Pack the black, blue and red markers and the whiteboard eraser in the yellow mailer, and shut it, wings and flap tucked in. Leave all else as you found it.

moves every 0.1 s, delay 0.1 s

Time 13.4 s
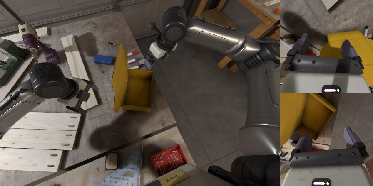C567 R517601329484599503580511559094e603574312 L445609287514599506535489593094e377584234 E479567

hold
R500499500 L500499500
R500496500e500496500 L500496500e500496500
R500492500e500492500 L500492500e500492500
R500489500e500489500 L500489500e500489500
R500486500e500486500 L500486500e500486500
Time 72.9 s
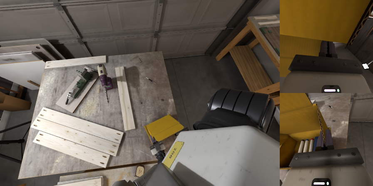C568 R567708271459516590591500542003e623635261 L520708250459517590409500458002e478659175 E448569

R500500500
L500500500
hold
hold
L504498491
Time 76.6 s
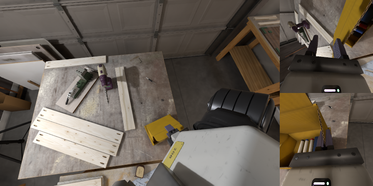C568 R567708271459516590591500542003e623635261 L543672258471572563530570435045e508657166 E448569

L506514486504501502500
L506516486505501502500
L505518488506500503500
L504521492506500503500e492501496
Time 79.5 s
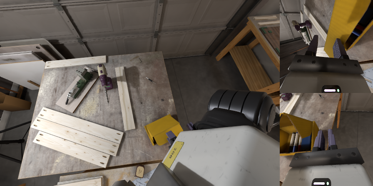C568 R589704272461538584591501542014e635622268 L546683250467561572525579444045e503657160 E448569

R481493542483499493540 L503511492
R475494538484500492540 L503511492
R469495532484500492540 L503512493
R466496526483499493540e488493538 L503512493499499500500
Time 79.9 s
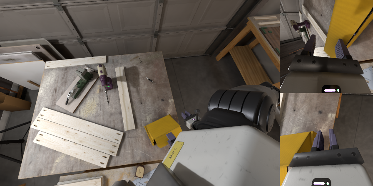C568 R580702290467562571591501542024e638612289 L547687247467561572525579444058e503657158 E448569

R463499518483500493532e485499533 L502511493
R460502513484500492500 L502510494
R458505505483500492500 L501506496
R458507500483500492500
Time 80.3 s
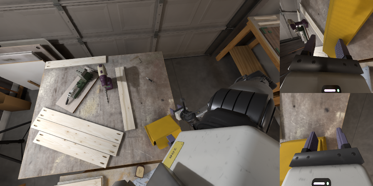C568 R566701297473579555591501542055e632611303 L548692245467562571526579444058e504657157 E448569

R457511494483500491500
R458516489483500491500
R460520485483500492500
R465522483484500492500
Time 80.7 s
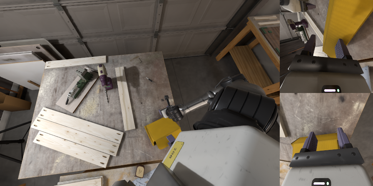C568 R547706295484593532591501542060e620623307 L548692244467562571526579444058e504657157 E448569

R474523484485500492500
R483524487486501493500
R493525491491501495500
R500525493496500498500
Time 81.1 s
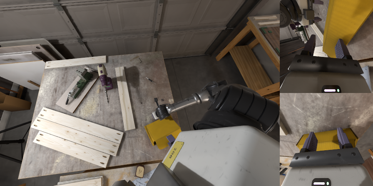C568 R534718289496600508591500542060e607635305 L548692244467562571526579444058e504657157 E448569

R504519491
R505511491
R504505494
hold
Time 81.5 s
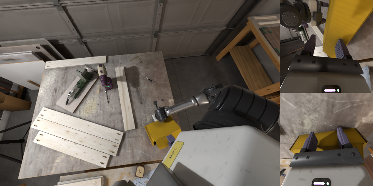C568 R535725285497600506591500542060e605638302 L548692244467562571526579444058e504657157 E448569

hold
L499507503501501500500
R500500500 L497512506502501501500
L495513509504500502500
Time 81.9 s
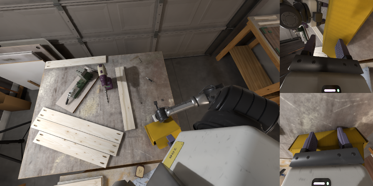C568 R536725285497600507591500542060e605638302 L548694245467561572525579444058e503657157 E448569

L494513511505500502500
L494511514505500502500
L493508515505500502497
L494508511501500501500
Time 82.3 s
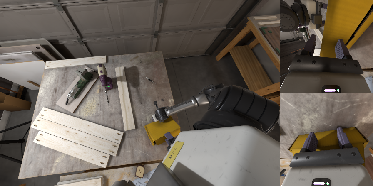C568 R535725285497600507591500541060e605638302 L546699250466556576523583450058e502658161 E448569

L496508507496500498500
L498509503493500497500e499501505
L500509500494500497500
L500510497499500500497
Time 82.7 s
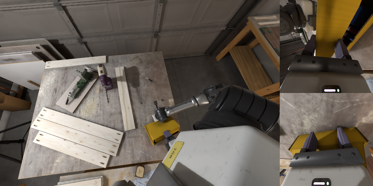C568 R535725285497600507591500541060e605638302 L545702252467561572525579445056e502658163 E448569

L501511496505500503500
L501512496508500504497
L502512496509500504500
L502512496510500504497
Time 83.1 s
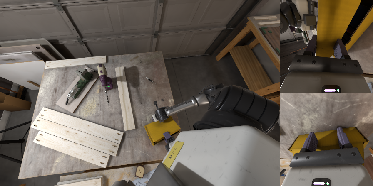C568 R535725285497600507591500541060e605638302 L546707250465554576522584451050e502658164 E448569

L501512496509500504500
L501512497507500504497
L501511497505500503500
L501507499503500501497
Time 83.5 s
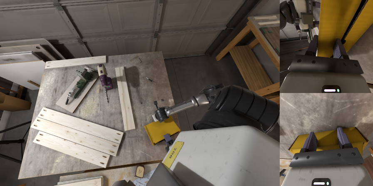C568 R535725285497600507591500541060e605638302 L547711248463543582518590460045e504658166 E448569

hold
L500500501500500500497
hold
hold
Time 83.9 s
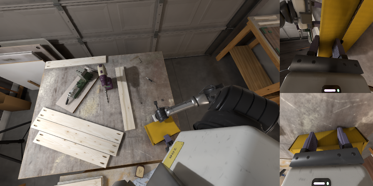C568 R535725285497600507591500542060e605638302 L547713248462541583517591463040e505658167 E448569

L500500501497500499500
L500500501494500497500
L500499500491500495500
L500499500487500494500
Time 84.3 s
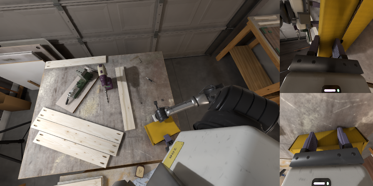C568 R535725285497600507591500542060e605638302 L547713248463547580520588457040e504658166 E448569

L500500500485500494500
L500500499485500493500
L501500498485500493500
L501501498486500493500
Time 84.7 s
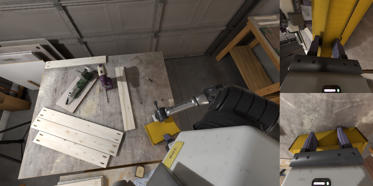C568 R535725285497600507591500542060e605638302 L547712247469567568528574439040e504657163 E448569

L502505497489500494500
R500499501 L502509495492500496500e500501503
R499493504 L502513495495500498500
R497485508 L501516496
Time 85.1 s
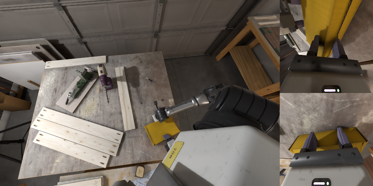C568 R535724285497600506591500542060e605638302 L548715246474578557533562429040e505657162 E448569

R501475511 L501516498
R507468513500500500520e514482514 L500514499
R518466515503500501500 L501512499
R524468513506500503500 L500510500
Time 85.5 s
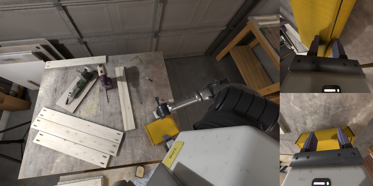C568 R537713290497600507591500542060e609633307 L548721245474579556533562429040e506657164 E448569

R517481508 L500506500
R506494503
hold
L500501500
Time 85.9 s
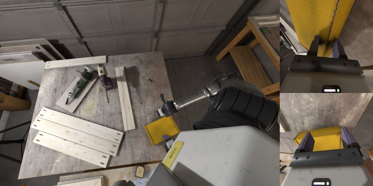C568 R543706293494599512591500542080e615624311 L548723245474579556533562429040e506657165 E448569

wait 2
R516492504507500503500 L502493495
R532484509514500506500 L504485489500501501540
R540482510516500507500 L505477482501503504500
R537483511515500507500 L499472477502506508500
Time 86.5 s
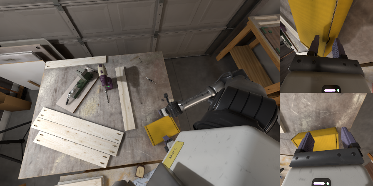C568 R550702295490597522591499542080e621618312 L549720242474579556532562428040e506657162 E448569

R533484510514500507500 L494469473503509511500
R531485509514500507500 L493468472504510513500
R523488506511500505500 L493468472504510513500e480497477
R515492504507500503500 L493471475503510512500
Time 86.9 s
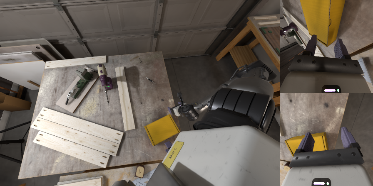C568 R565695299480588543591500542080e630604313 L547707231470572563513568428058e500656150 E448569

R507496503 L493478482503508510500
L496485488502505507500
L499492494
hold
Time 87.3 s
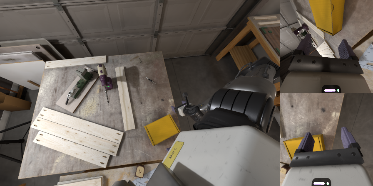C568 R570693300478585548591500542080e632601313 L545697223469565569495572430080e494655144 E448569

L500500500
hold
hold
hold
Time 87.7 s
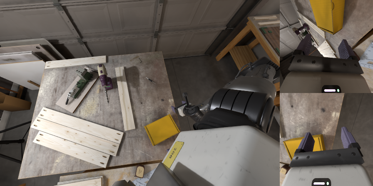C568 R569693300478585548591500542080e631601313 L545696222468565569494572430080e494655143 E448569

hold
hold
hold
hold
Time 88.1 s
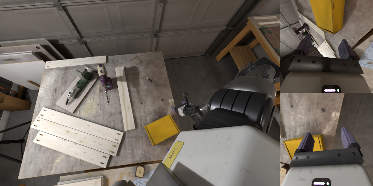C568 R569693300478585548591500542080e631601313 L545696222468565569494572430080e494655143 E448569

done
